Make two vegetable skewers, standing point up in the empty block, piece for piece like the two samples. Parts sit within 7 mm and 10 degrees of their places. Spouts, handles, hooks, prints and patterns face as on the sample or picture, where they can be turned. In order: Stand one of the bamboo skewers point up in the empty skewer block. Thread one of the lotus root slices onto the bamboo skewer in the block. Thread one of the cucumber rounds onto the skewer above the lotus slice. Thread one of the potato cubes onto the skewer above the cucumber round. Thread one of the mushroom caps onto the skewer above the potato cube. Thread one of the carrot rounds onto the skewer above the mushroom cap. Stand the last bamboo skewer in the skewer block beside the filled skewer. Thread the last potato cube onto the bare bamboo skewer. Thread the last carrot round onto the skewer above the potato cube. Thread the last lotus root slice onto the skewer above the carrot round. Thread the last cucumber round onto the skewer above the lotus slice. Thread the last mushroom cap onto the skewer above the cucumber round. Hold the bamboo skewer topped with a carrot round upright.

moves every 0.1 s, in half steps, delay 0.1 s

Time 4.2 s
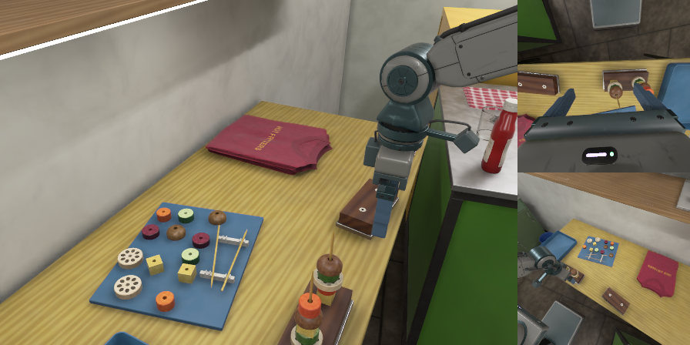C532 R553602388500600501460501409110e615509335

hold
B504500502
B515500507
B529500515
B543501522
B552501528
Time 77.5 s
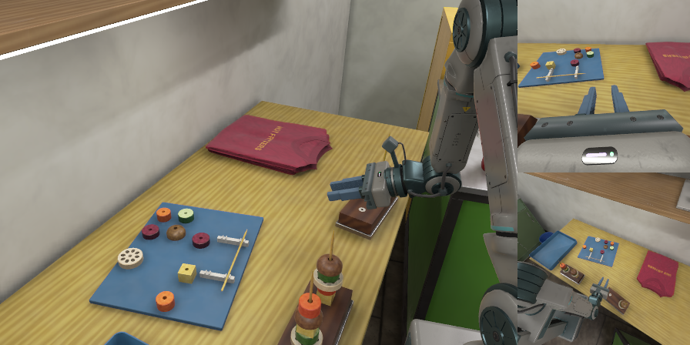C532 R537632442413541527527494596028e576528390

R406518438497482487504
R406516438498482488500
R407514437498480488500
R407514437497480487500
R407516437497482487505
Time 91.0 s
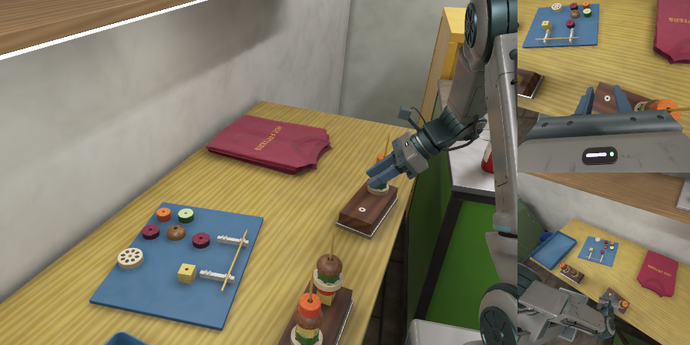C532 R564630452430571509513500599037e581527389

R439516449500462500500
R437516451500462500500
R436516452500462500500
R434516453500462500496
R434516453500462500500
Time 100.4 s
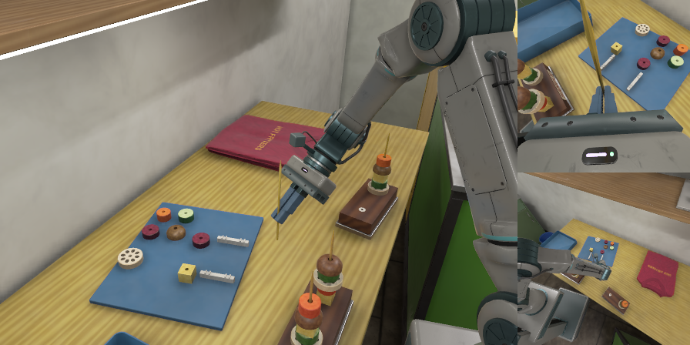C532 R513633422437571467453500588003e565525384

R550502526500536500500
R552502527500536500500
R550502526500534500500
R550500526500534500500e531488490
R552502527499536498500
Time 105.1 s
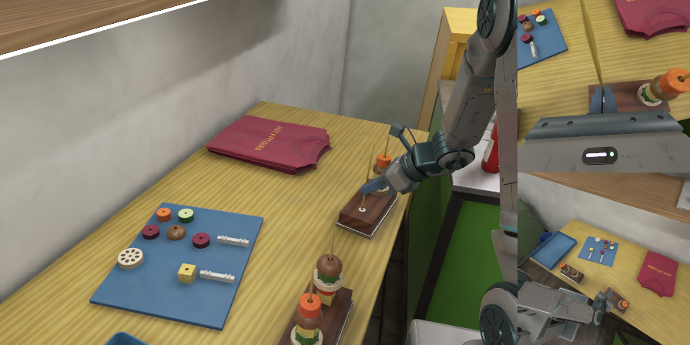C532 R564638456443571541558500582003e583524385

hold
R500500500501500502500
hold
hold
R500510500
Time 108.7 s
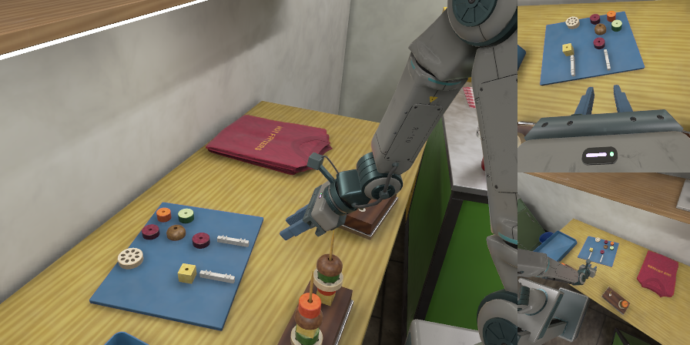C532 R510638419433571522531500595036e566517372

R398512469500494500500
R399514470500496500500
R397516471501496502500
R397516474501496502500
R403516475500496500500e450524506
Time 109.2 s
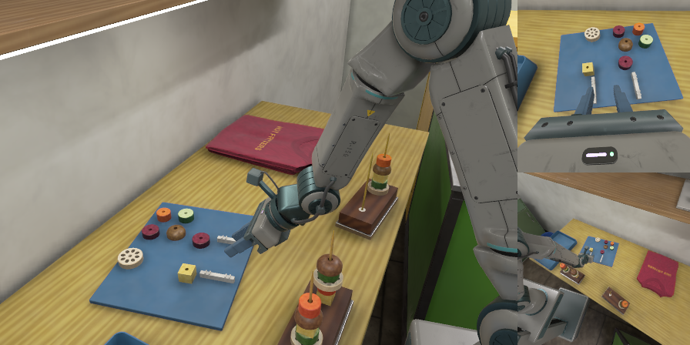C532 R484642412432571519526500596036e553521372

R414514479500496500500e455522506
R437508485e464518501
R461504488500498500500e477510498
R484502493e490506498
R496500498e496502498
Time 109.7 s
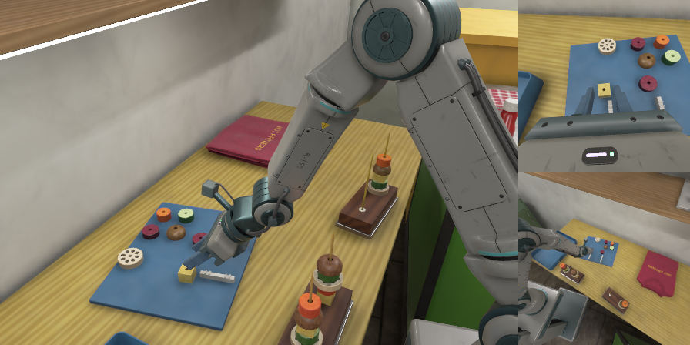C532 R466645407432571517524500597036e542526373

hold
hold
hold
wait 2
R493510504500498500500
R484522506
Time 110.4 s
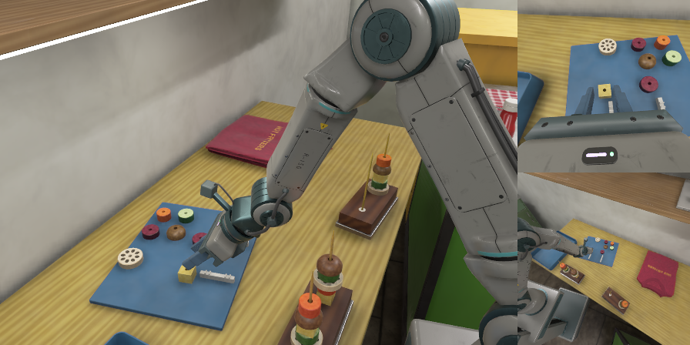C532 R466645407432571517524500597036e542527372

R480542507500498500500
R480554504500498500500
R487548503
R496530501
R501514502
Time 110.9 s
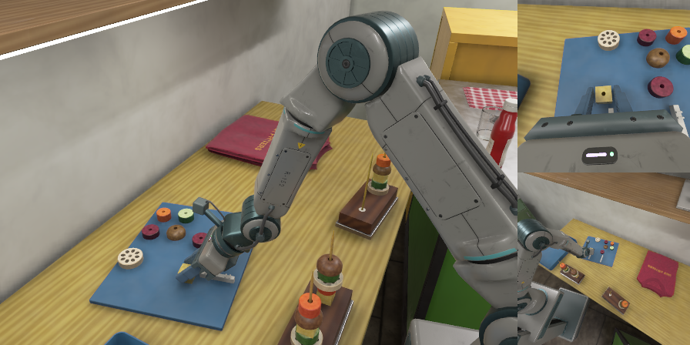C532 R461657408431571516522500598036e533536377

hold
hold
R502500499500500500486
hold
hold
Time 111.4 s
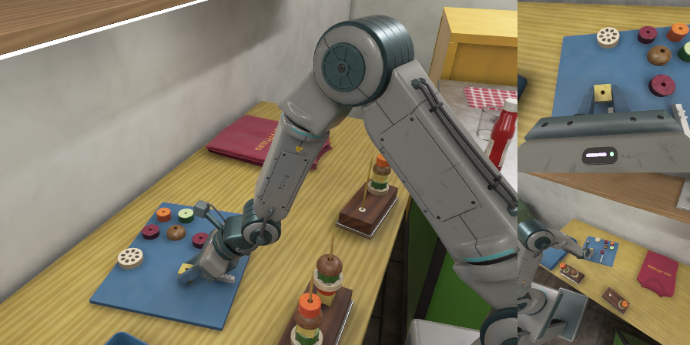C532 R462657408431571516522500598028e533536377

hold
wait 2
R500486500500500500490
R503468500
R518448506500502500500
R541436515500504500500
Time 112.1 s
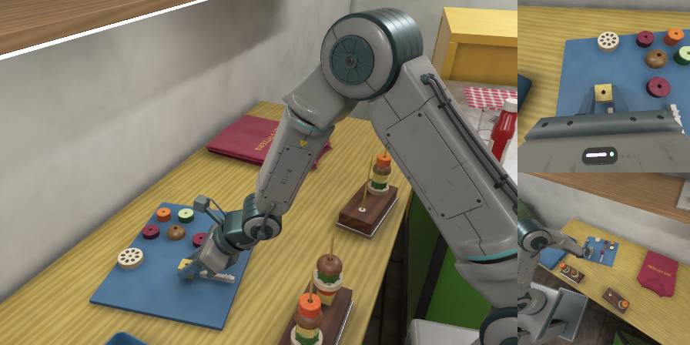C532 R463651409431571516523500597028e537532375

R569440523500506500500
R588450530498510501500
R595458532498510501500
R595460532500510500500
R597460531500510500500e573468481
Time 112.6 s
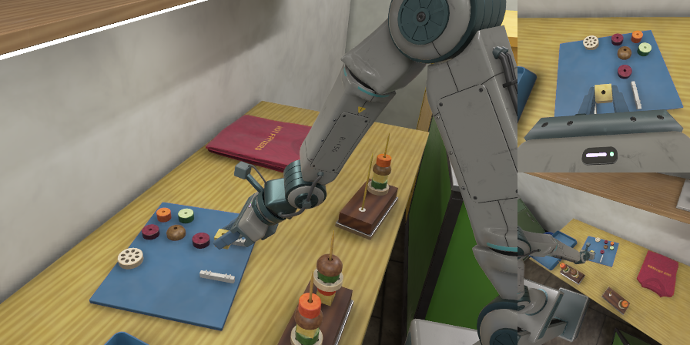C532 R484638416432570521530500595028e552522372

R598460532500510500500e570470478
R597458534500510500500e562472471
R595458532500510500500
R595460532500510500500
R597460534500512500500
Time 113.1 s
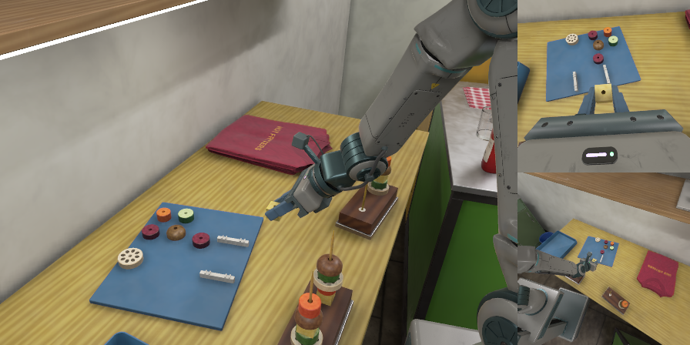C532 R511627424435570528539500592028e570513365

R597460534500512500500
R595460532500510500500
R595460532499510498500
R597458534499510498500
R597458534500510500500
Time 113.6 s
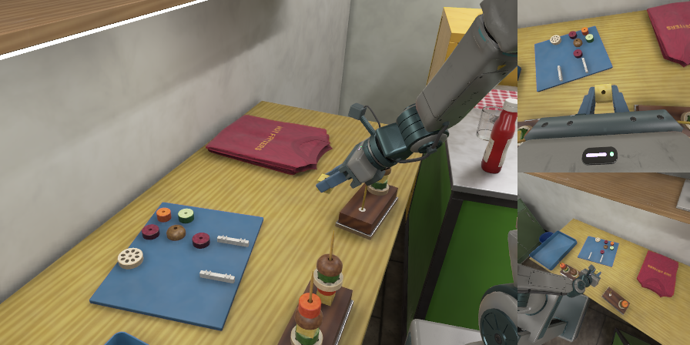C532 R540614434438571534549500587028e581508354

R595460532500510500500
R591462530500510500500
R581464528502510499500
R561474522
R537486513500504500500
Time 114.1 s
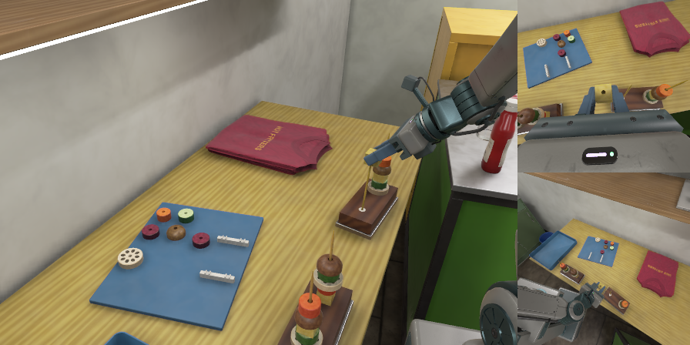C532 R562605441442571540556500583028e585508351

R518494506
hold
hold
hold
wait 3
R499502511
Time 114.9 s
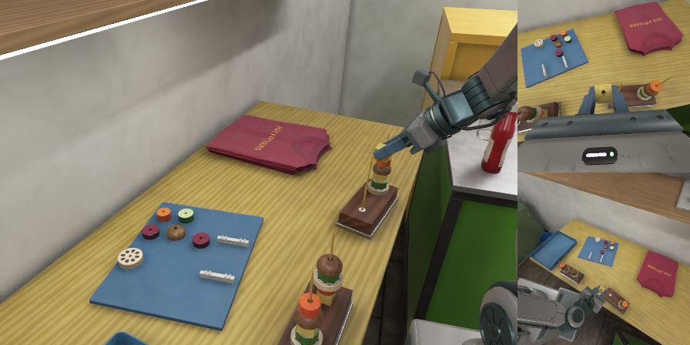C532 R565604442442571540557500582028e585508351

R498504525
R498506544
R498506554
R497506547
R497504531
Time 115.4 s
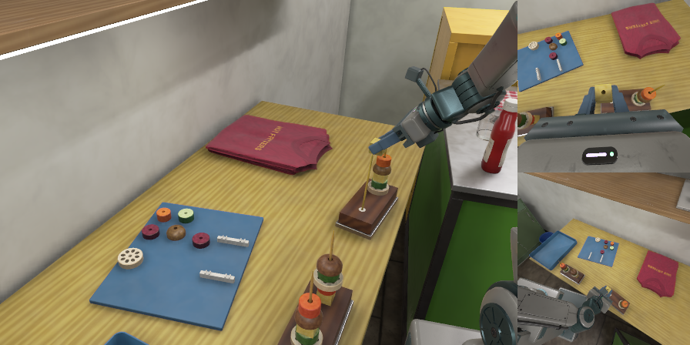C532 R565606453442571540557500582028e585511360

R497506515
R500510506
R498516504
R497522503
R498534501
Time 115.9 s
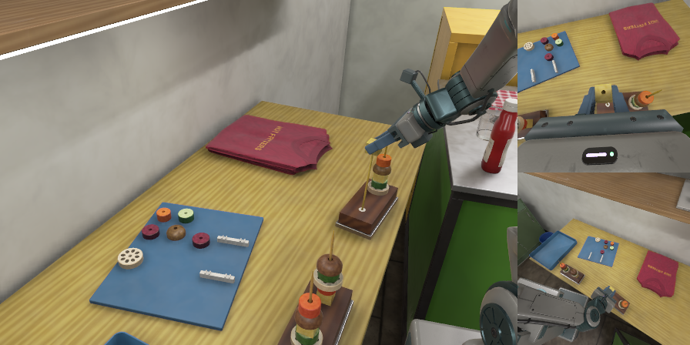C532 R564608455442571540557500582028e585512364

R500548500e512512529
R501566502e513520544
R501580504
R500590506
R498592504
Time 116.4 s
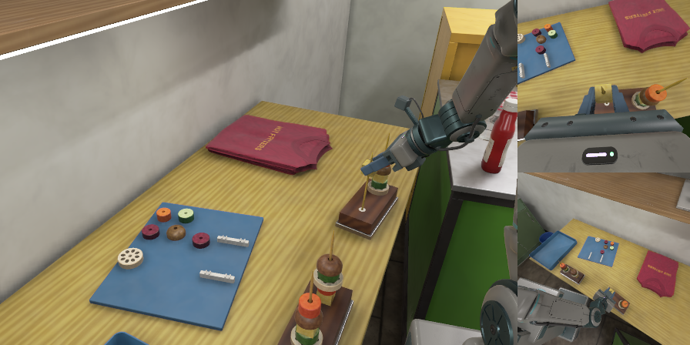C532 R564624456442570540557500582028e587516373

R498590501
R500584500
R500576500
R501564502
R500548500
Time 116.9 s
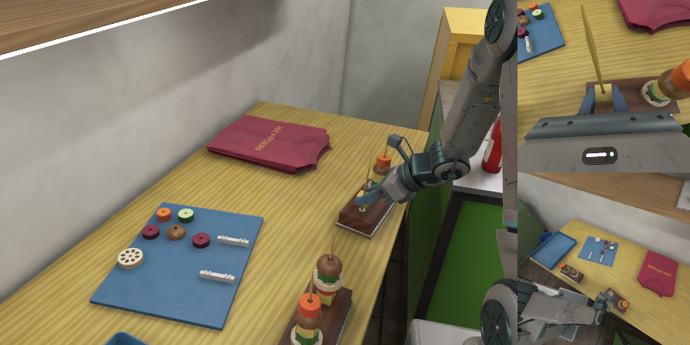C532 R564646456442571540557500582028e589527389

R500530500
R502520499
hold
hold
R502526499
R502528499
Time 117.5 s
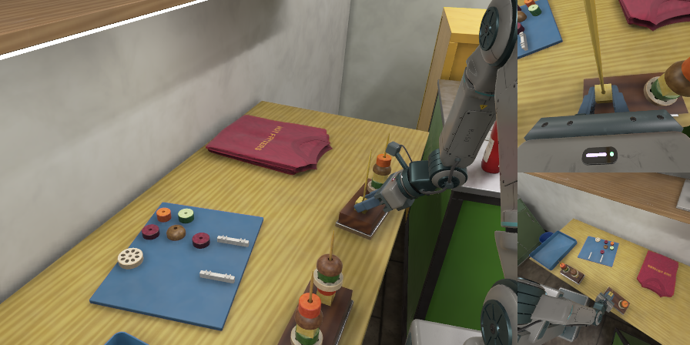C532 R564649457441570541557500582028e590530393

R502530499
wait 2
R502518499
R502508499
R502504499
R500502500499500498514
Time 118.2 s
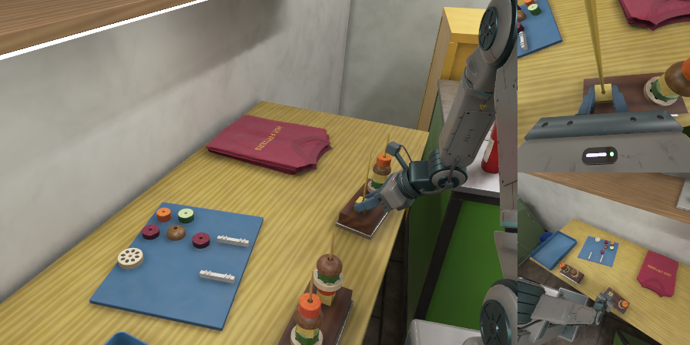C532 R564649457441570541557500582028e589530393

hold
R500500500
hold
R500498500500500500504
hold
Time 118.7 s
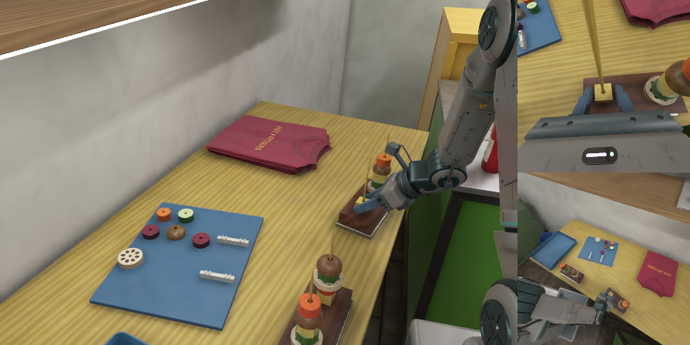C532 R564649457442571540557500582046e589530393

R502498499
R509492492
R518484485
R527468470
R521456456500496500500
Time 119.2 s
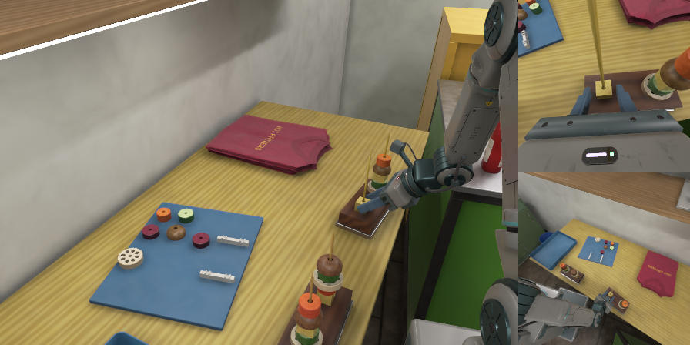C532 R567645453442571540557500582046e590526388

R476458453500488500500
R429470456500480500500
R401480463500478500500
R398484469498480501497
R396488476500482500497
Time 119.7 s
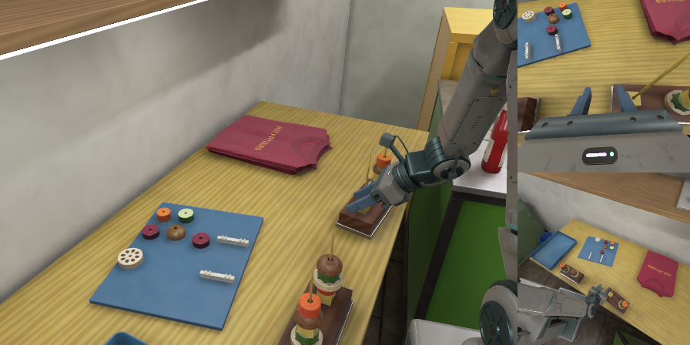C532 R550637442436571531543500590043e584520380

R394492482500482500500e471498496
R393494491500484500500
R395498497500486500500
R393502504500486500500
R396504510500488500500
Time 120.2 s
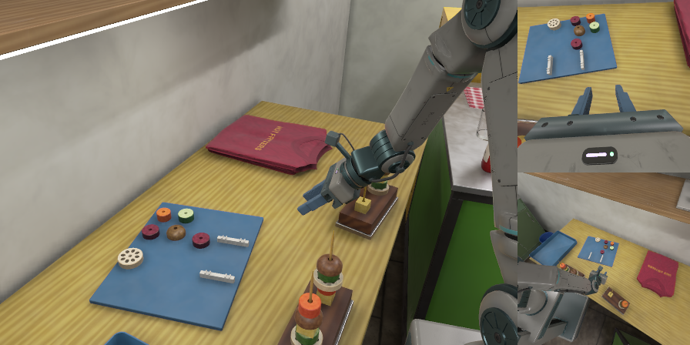C532 R520636440433571521529500596043e574521381

R396508517498490501500
R397510521501490502500
R397512524501490502500
R399512526500492500500
R399512526500492500500
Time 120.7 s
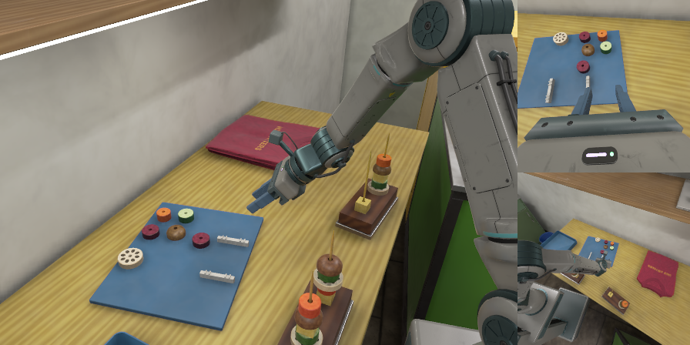C532 R492639446431571514520500598043e561530389

R400512527500492500500
R400512527501492502500
R400512527501492502500
R399512526500492500500
R400512527500492500500
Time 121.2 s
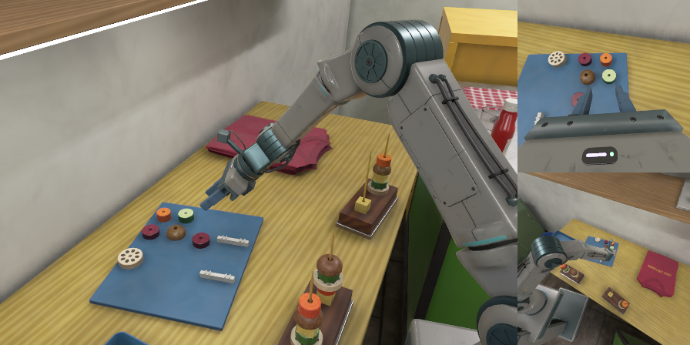C532 R467642452430571509513500599043e548540393

R406512525501492502500
R417510523501494502500
R439506518500496500500
R462504511
R484502506
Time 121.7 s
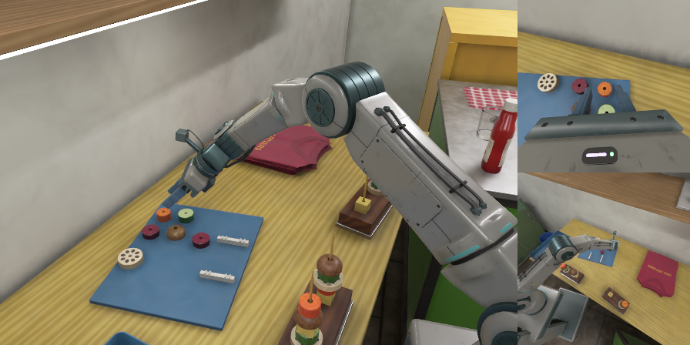C532 R445645458430571504507500600043e532556395

R496500501501500502500
hold
hold
hold
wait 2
R493510501
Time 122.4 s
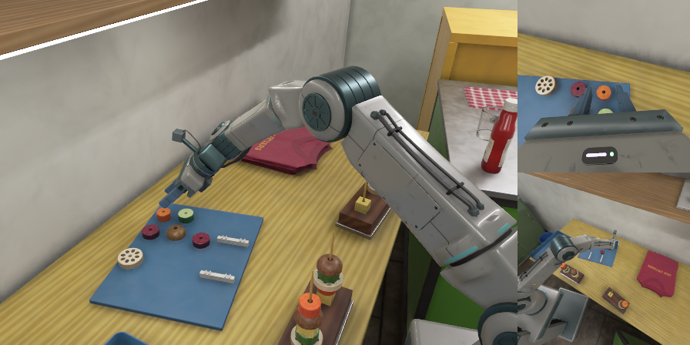C532 R444645458429571505507500600043e531558396

R486524499
R482544500
R482554500
R489546499
R497530500
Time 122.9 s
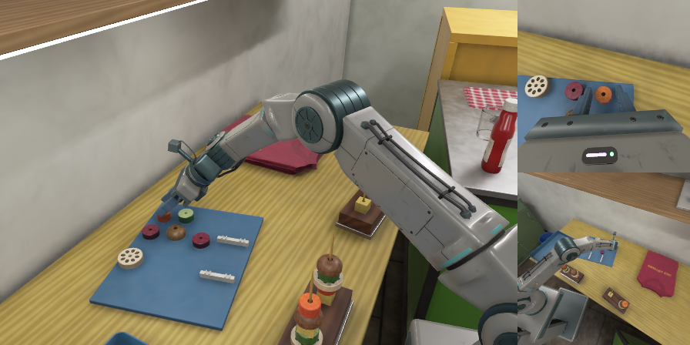C532 R440655458429571505507500600043e528567398

R501512502
hold
hold
R500500497500500500483
hold
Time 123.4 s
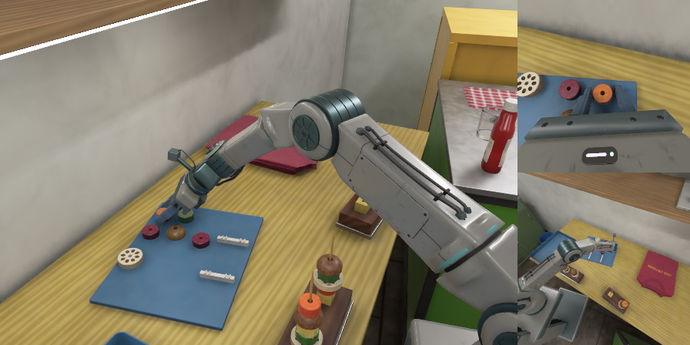C532 R440657459429571505507500600043e528568398

R500500500
hold
hold
hold
R500486500500500500490
R503468500
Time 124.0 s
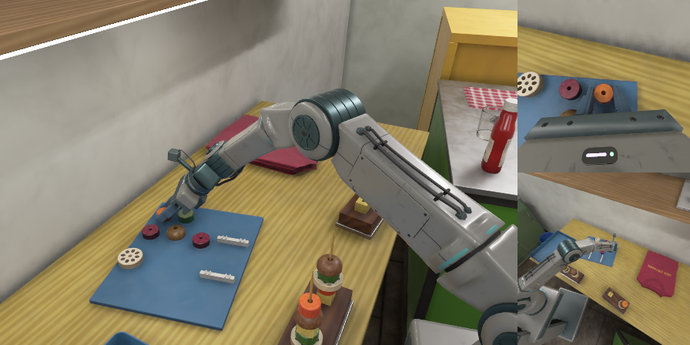C532 R440657458429571505507500600033e528568398

R520446496500502500500
R541432489500504500500
R568432484500506500500
R587444482500508500500
R597450481499508498500
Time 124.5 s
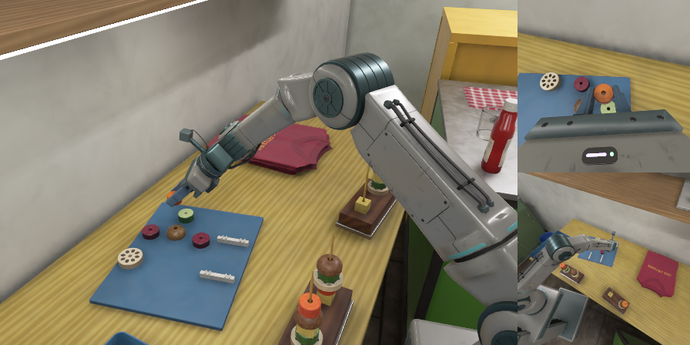C532 R454641455429570509512500599033e538548394

R598450480499508498500
R597450478500508500500
R597452478500508500500
R597452478499508498500
R598452480499508498500
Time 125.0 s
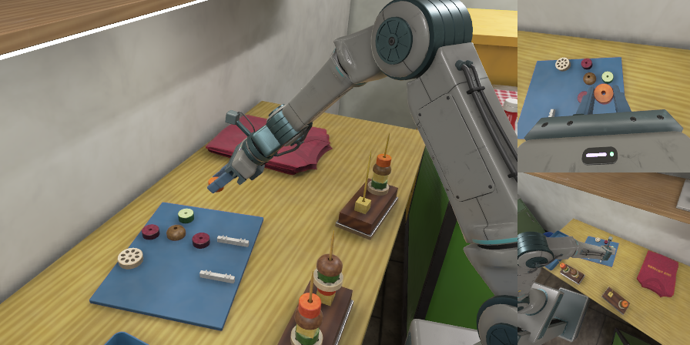C532 R478628450430570514519500598033e552532387

R598452480500508500500
R597452481500510500500
R599454484499510498500
R601456486499510498500
R603462489500512500500
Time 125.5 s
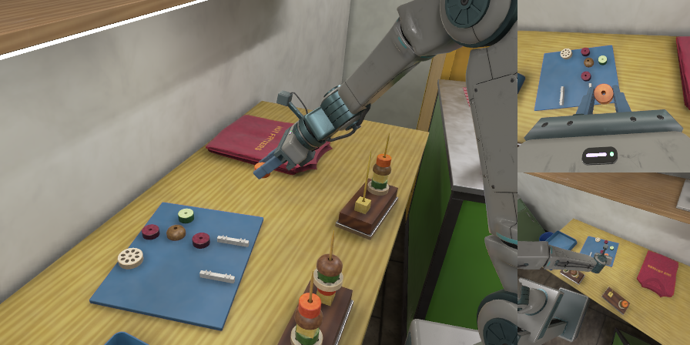C532 R504615445432571520528500596033e567517372

R604466490500512500500
R605470495500512500500
R608474501500514500500
R609480502497516500500
R609482505497516500500
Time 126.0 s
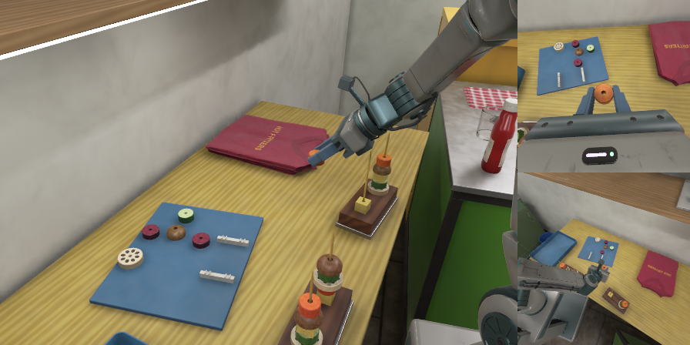C532 R534607443435570529540500592033e577510359

R609488508500516500500
R610492509502516499500
R606494510500516500500
R593496511500514500500
R569498510500512500500
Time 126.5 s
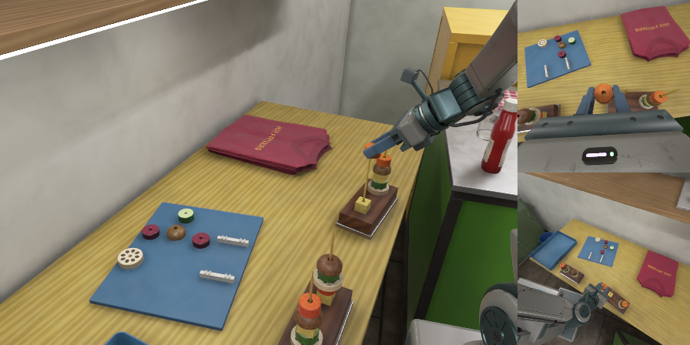C532 R563604445440570538553500585033e583509355

R544498505
R520500502
R504500502500502500500
hold
hold
